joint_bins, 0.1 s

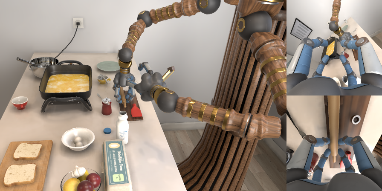R joints 50 69 -115 113 61 -77 -65, 543 -169 42, 0 0 -100, -72 69 0, 41, tips 0 -31 179, 29 1 178, 1 29 178, -30 -1 178. L joints 93 65 -112 125 137 -40 6, 506 140 332, 20 -97 -14, -98 -20 -1, 64, tips 0 42 179, 42 0 179, 0 -42 179, -42 0 179. Torso joints 545. Base. Camera 704 1191 844, -18 -85 -49, -98 16 8

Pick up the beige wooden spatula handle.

128 128 128 128 128 128 128 29 128 128 128 128 128 128 128 128 128 128 128 128 127 128 128 128 128 128 128 84 128 128 128 128 128 128 128 128 128 128 128 128 128 128 128 128
